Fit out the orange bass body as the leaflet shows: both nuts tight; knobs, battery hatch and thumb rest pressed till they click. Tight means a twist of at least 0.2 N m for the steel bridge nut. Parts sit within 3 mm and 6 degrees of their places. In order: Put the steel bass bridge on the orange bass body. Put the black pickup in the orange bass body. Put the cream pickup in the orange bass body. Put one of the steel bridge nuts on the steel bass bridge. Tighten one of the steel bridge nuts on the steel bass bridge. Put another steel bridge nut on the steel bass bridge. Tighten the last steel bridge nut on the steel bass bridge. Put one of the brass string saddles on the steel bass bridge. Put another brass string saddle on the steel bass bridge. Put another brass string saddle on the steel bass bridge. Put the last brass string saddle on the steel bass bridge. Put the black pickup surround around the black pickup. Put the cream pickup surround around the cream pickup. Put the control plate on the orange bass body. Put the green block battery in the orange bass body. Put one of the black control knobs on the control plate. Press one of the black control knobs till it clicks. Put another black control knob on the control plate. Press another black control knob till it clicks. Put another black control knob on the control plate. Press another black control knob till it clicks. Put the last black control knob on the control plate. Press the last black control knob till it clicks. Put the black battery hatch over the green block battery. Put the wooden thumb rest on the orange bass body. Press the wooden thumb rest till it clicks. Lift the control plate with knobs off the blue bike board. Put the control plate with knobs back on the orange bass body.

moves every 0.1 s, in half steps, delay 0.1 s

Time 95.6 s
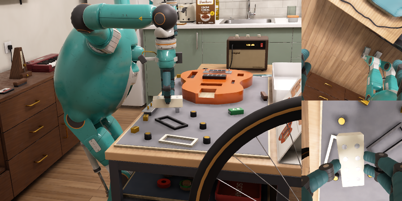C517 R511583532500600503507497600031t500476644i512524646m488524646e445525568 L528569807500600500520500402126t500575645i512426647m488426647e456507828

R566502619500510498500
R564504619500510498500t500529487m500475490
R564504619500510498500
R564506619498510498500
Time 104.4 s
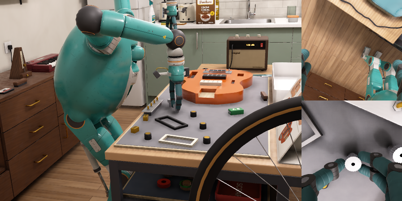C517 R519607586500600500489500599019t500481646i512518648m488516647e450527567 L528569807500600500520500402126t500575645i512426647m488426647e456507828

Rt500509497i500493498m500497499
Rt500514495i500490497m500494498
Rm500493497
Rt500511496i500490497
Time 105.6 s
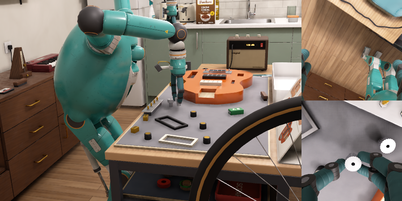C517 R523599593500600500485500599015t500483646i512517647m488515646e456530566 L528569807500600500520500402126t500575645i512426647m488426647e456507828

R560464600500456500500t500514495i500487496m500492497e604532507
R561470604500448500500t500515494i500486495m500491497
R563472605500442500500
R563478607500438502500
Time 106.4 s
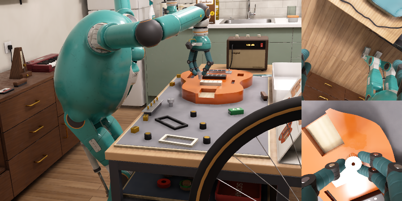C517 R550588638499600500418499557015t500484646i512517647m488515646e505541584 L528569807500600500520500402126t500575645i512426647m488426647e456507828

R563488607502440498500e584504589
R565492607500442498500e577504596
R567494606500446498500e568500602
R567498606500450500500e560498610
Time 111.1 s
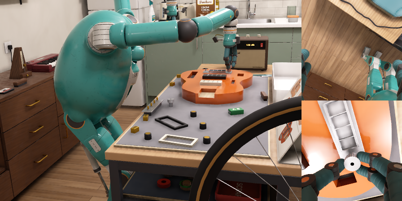C517 R587596689500600500569500573014t500483646i512516647m488513645e533547638 L528569807500600500520500402126t500575645i512426647m488426647e456507828

R501498506502620500500
R501500506502620500500
R503500505500620500500e499498504
R503500505500620498500
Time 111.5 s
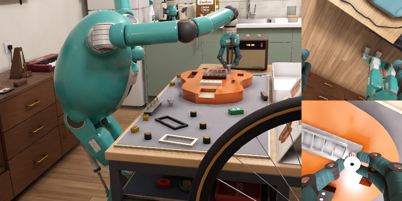C517 R586596689499600500600501493014t500483646i512516647m488513645e533547638 L528569807500600500520500402126t500575645i512426647m488426647e456507828

R505498505500620498500
R505500503502620498500
R507500503502620498500e500500502
R507500503502622500500
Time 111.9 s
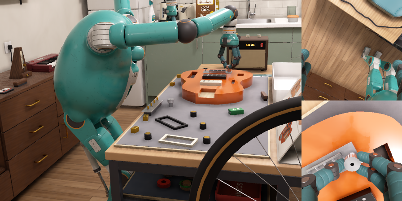C517 R586596689500600500559500419014t500483646i512516647m488513646e533548638 L528569807500600500520500402126t500575645i512426647m488426647e456507828

R506500501500622500500t500516493i500488496m500492497
R506500501500620498500t500505498i500496499m500497499e500500502
R506500499500612498500t500499500i500501500m500501500
R506500499500568500500t500497500i500502500m500501500
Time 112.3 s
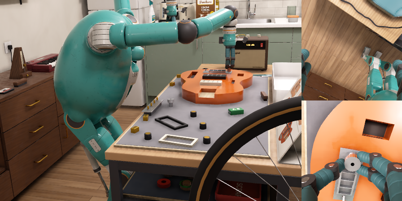C517 R586596690500600500475500403016t500482646i512517647m488515646e533548638 L528569807500600500520500402126t500575645i512426647m488426647e456507828

R505500497500512500500t500497500i500503500m500502500
R504500497500450500500t500496500i500504500m500503500
R502500500500404500500t500493500i500506500m500508500
R500500502500382500500t500495499m500508500e500494498
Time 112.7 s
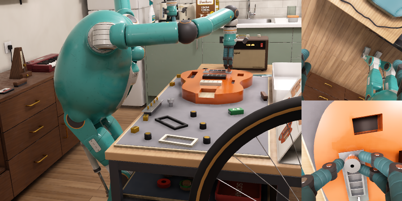C517 R587595689499600500481500402024t500478646i512520647m488518646e533548639 L528569807500600500520500402126t500575645i512426647m488426647e456507828

R498500500500380500500m500506500
R498500500500380500500m500502500
R500500500500378500500
R500500500500380500500e497494496
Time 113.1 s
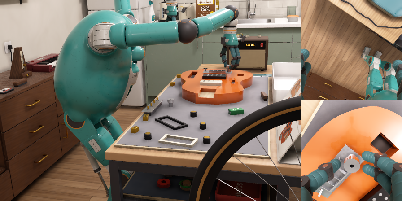C517 R587595689500600500564500423033t500474645i512524647m488524646e533548638 L528569807500600500520500402126t500575645i512426647m488426647e456507828

R500500500500380500500t500501500
R502500500500380500500
R500502500500380500500
R500500500500380500500
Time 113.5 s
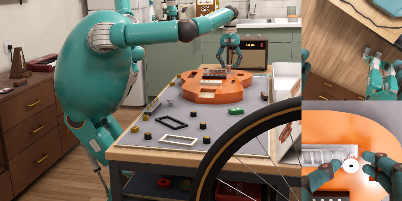C517 R587596689500600500600500500032t500475645i512524647m488524646e533547638 L528569807500600500520500402126t500575645i512426647m488426647e456507828

R500500500500380500500e500492498
R500500500500378500500
R500498500500378500500
R500500500498380500500
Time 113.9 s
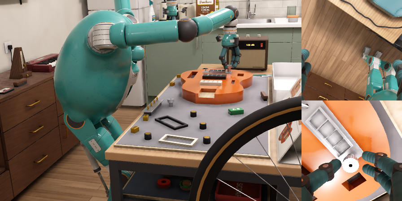C517 R587596689500600500562500578032t500475645i512524647m488524646e533546638 L528569807500600500520500402126t500575645i512426647m488426647e456507828

R500500500498380500500
R500500500500380500500e500494498
R500500500500380500500
R500500498500380500500
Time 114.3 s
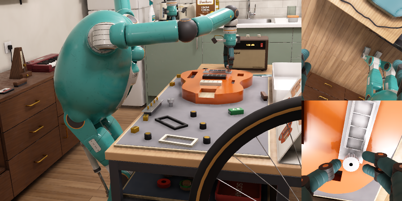C517 R587596689500600500480500598032t500475645i512524647m488524646e533546638 L528569807500600500520500402126t500575645i512426647m488426647e456507828

R500500500500380500500t500504500i500495499m500497500
R500500500500380500500i500494499m500496500
R500500500500378500500t500504500m500496500e500494500
R500500500500380500500t500504500i500495500m500496500
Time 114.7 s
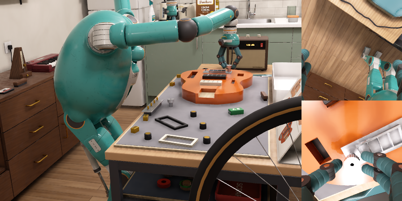C517 R587596689499600500411500546026t500478645i512520646m488522646e533546638 L528569807500600500520500402126t500575645i512426647m488426647e456507828

R500498500500380500500t500504500i500496500m500496500
R500500500500380500500t500504500i500496500m500496500
R500500500500388500500t500499500i500495500m500496500e497496496
R500500500500428500500t500499500i500500501m500496500
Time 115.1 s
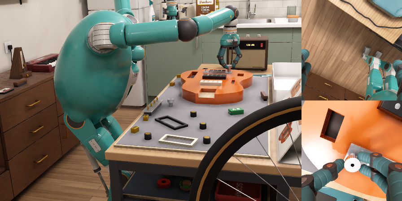C517 R587595689499600500408499461019t500481646i512517647m488518646e533546638 L528569807500600500520500402126t500575645i512426647m488426647e456507828

Ri500500499m500496500
Rt500503499i500497499m500499500
Rt500509497i500492497m500495498
R500500502500508498500t500510497m500494498
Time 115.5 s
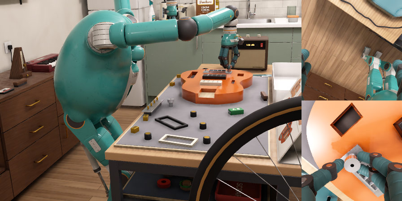C517 R587595689499600500418499442018t500481645i512516647m488516647e533545638 L528569807500600500520500402126t500575645i512426647m488426647e456507828

R500500502500546498500t500510496i500491497m500492497
R500500500502588500500t500511496i500490497m500491497
R500500502502608500500t500512495i500489496m500490496
R500500502500612500500e498498500
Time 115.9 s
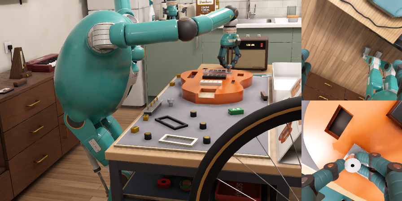C517 R587596689500600500402500482015t500483645i512515646m488515646e533546638 L528569807500600500520500402126t500575645i512426647m488426647e456507828

R500500502500612500500t500512495i500489496m500490496
R500500502502612500500t500514494i500487495m500489496
R501500504502614500500t500516493i500486494m500488495
R501500504502614500500t500517493m500487495e500498502
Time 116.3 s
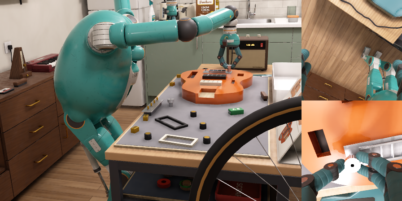C517 R587596689500600500420500560014t500483645i512514646m488514646e533547638 L528569807500600500520500402126t500575645i512426647m488426647e456507828

R501500504500612500500i500486494
R501500504500612500500m500488495
R503500504502612500500
R503500504502612500500e500498500
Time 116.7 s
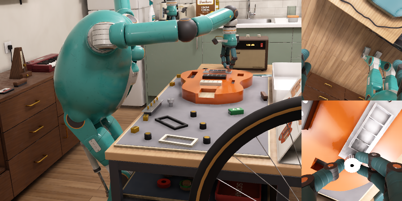C517 R586596689500600500490500599014t500482645i512514646m488514646e533547638 L528569807500600500520500402126t500575645i512426647m488426647e456507828

R503500504502614500500
R503500504502614500500
R503500504502612500500
R503500504500612500500
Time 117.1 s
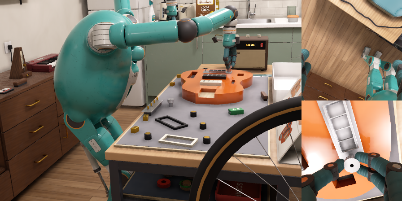C517 R586596689500600500567500575014t500482645i512513646m488513646e533547638 L528569807500600500520500402126t500575645i512426647m488426647e456507828

R502500502500614500500e500496502
R502500502502614498500
R502500502502612498500
R502500502502612500500
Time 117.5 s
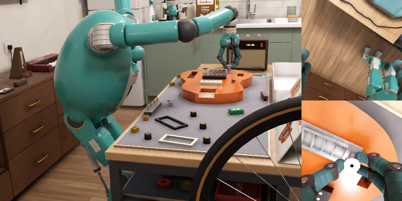C517 R586596689500600500600500501014t500482645i512513646m488514646e533547638 L528569807500600500520500402126t500575645i512426647m488426647e456507828

R502500502502612500500
R502500502500612500500e498498502
R502500502500614500500
R502500502500614500500
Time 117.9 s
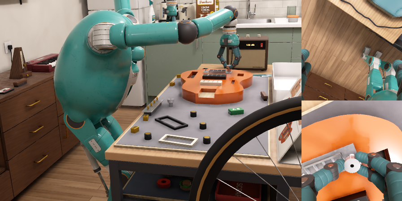C517 R586596689500600500569500427014t500482645i512513646m488514646e533548638 L528569807500600500520500402126t500575645i512426647m488426647e456507828

R502500502502612500500
R502500502502612498500t500513495i500490497m500491497e500500498
R502500500500614500500t500504498i500497499m500497499
R502500500500606500500t500499500i500501500m500501500
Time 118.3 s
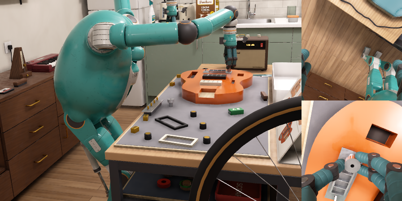C517 R587596689501600500492500400014t500483645i512514646m488515646e533548638 L528569807500600500520500402126t500575645i512426647m488426647e456507828

R502502502500562500500t500498500i500502500m500502500
R500502500500508500500t500497500i500503499m500502499
R500502500500450500500t500495500i500503499m500503499
R500500500500404500500t500494500i500509500m500507500e499492496
